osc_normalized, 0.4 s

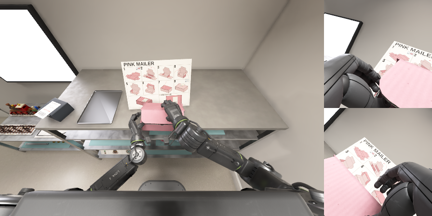R 435 -16 1031, 56 24 -79, 73 30 61, 49, tips 13 8 104, 18 70 105, 3 70 105, -11 70 102, -23 72 92. L 454 110 967, 91 -38 -19, -42 -82 -38, 18, tips 12 -24 105, 17 -55 105, 3 -54 105, -10 -55 102, -23 -56 92. Base. Head 0 52. Camera 127 0 1452, 62 0 -79, 0 -100 0

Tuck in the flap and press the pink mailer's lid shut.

[0.000, 0.000, 0.000, 0.000, 0.000, 0.000, -0.22, 0.000, 0.000, 0.000, 0.000, 0.000, 0.000, 0.000, 0.000, 0.000, 0.000, 0.000, 0.000, 0.000, 0.000, 0.000, -0.132, 0.018, 0.011, -0.001, 0.017, -0.014, 0.53, 0.000, 0.000, 0.000, 0.000, 0.000, 0.000, 0.000, 0.000, 0.000, 0.000, 0.000, 0.000, 0.000, 0.000, 0.000, 0.000, 0.000, 0.000, 0.000, 0.000]
